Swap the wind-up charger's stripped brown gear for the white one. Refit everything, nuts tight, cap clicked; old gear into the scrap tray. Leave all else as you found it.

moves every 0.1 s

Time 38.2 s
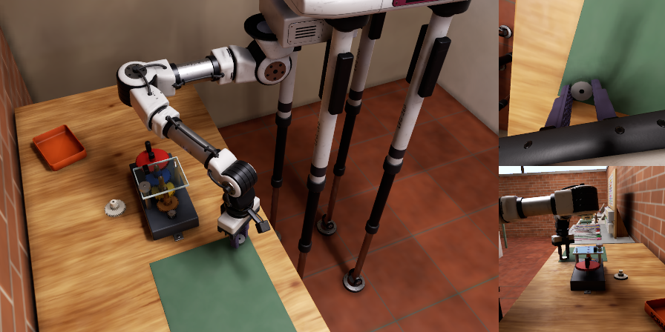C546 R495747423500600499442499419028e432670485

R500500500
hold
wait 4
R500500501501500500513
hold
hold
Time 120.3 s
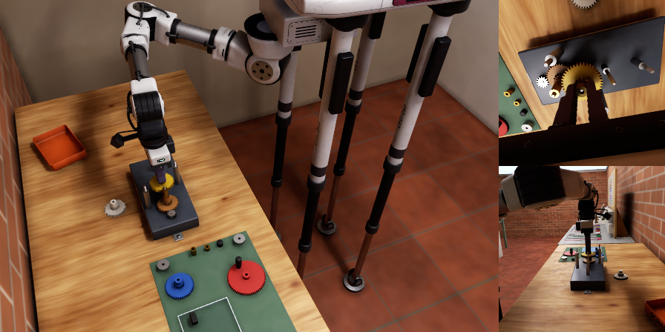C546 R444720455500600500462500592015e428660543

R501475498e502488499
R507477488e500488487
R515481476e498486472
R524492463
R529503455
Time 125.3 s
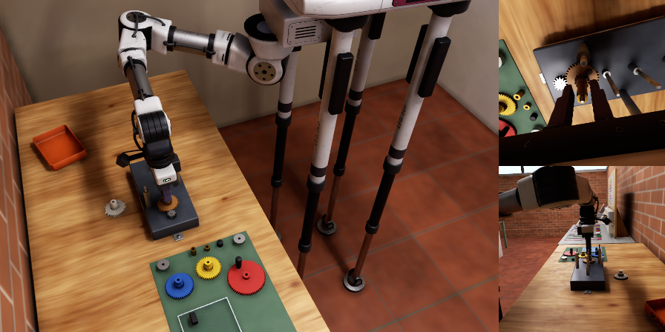C546 R448728445500600500462500592024e426661532

hold
R500500500500500500476
hold
R500500500
hold
hold
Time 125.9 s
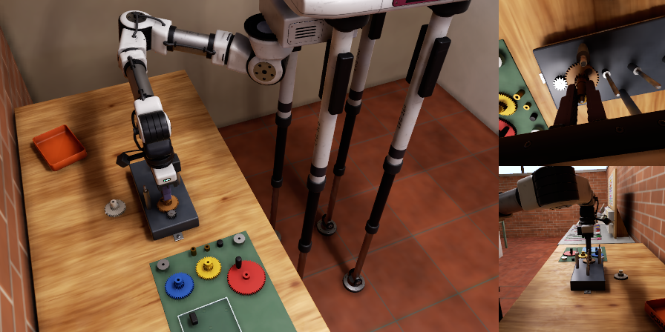C546 R448728445500600500462500592013e426661532

hold
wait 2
R500490500
R500480500
R500475500
R501477498
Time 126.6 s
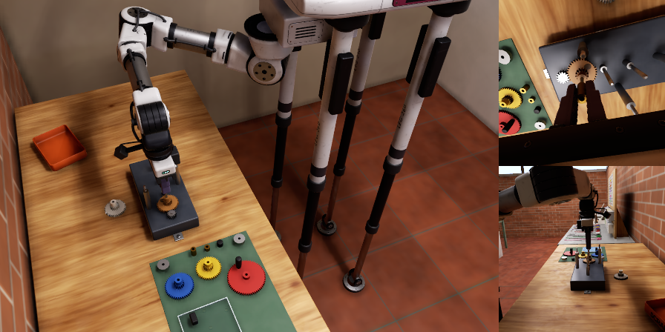C546 R448721445500600500462500592013e426658532

R503484489
R507493477e499495476
R511508467e498501465
R512521461e499507456
R513527458e500513454
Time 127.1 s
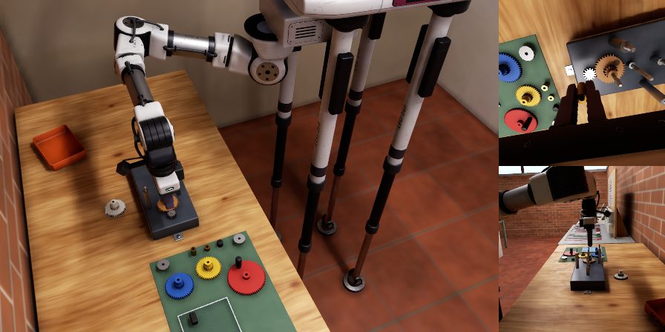C546 R452723431500600501462499592013e426658518

R513527457e502515455
R513528458499500500500e504517457
R512529461e506517460
R509531470e506518468
R505531482e504517480
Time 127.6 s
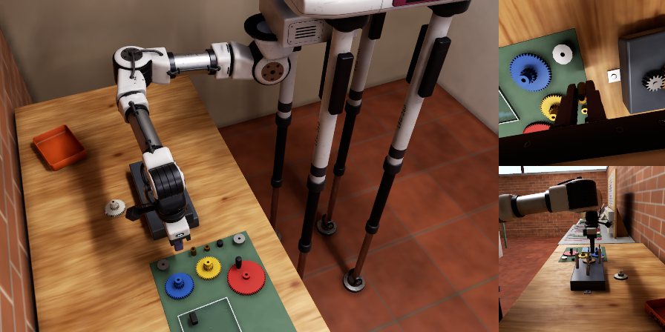C546 R458738412500600501462499592013e429666497

R502527492e501515492
R501522497e500511497
R500515500
R500508500
hold
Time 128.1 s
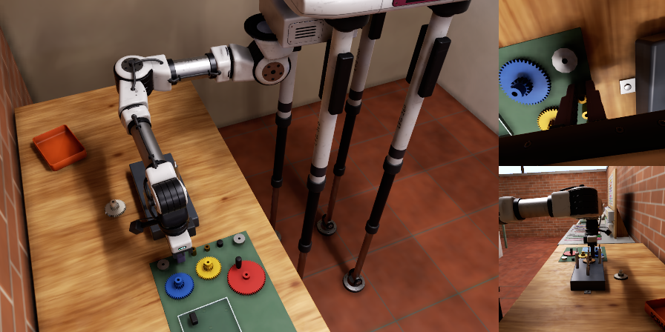C546 R458746411500600500462500592013e429671494

R500501500
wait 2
R500501500500500499512
hold
R500501500500500500500
hold
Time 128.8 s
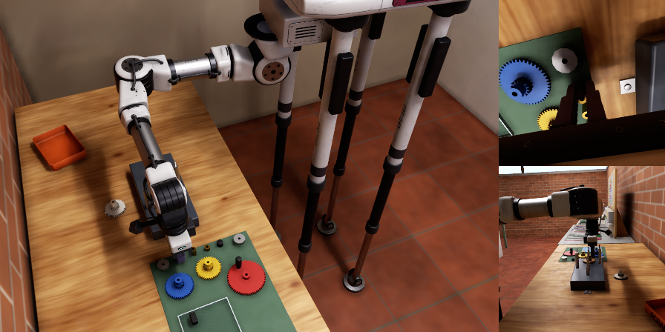C546 R458746411500600500462500592013e429672494

hold
hold
R500492500
R500479500
R498467507
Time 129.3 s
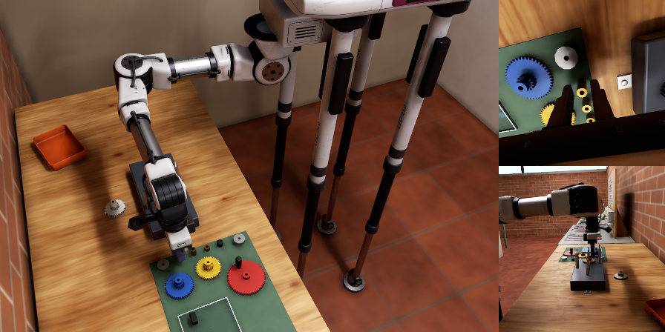C546 R458741411500600500462500592025e429670495

R494462519500500500503e496477522
R490463532e494476535
R487467542e494479544
R485470548e495483551
R485471550e498484554
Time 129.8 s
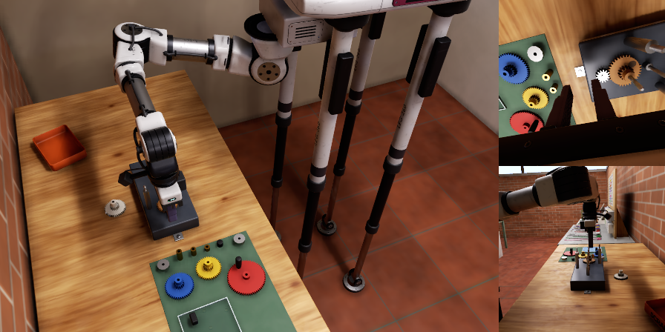C546 R452723430500600500462500592028e426659513

R486478547e501488551
R487490541
R491504529
R496516514
R499523503
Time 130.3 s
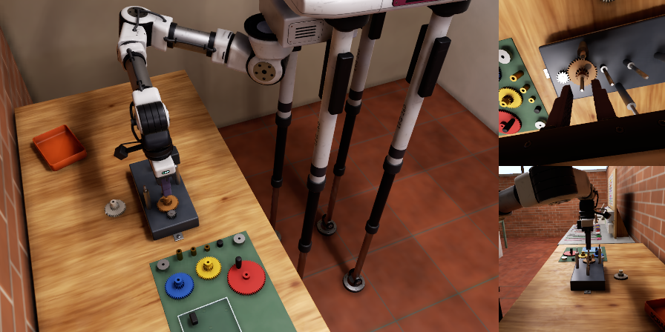C546 R448723445500600500462500592028e426658533

R500525500
R500522500
R500517500
R500511500e500501498
Re500498500
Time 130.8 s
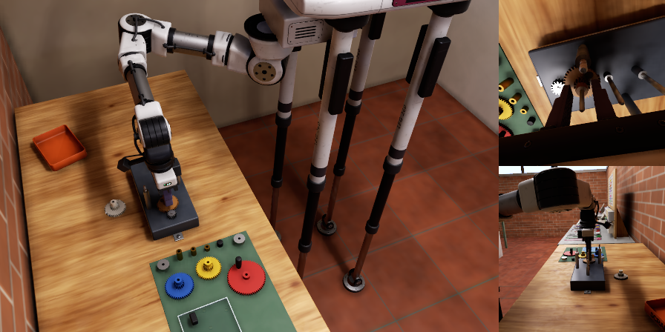C546 R448732445500600500462500592028e426663532

hold
hold
R500500500500500500472
hold
R500500500
hold
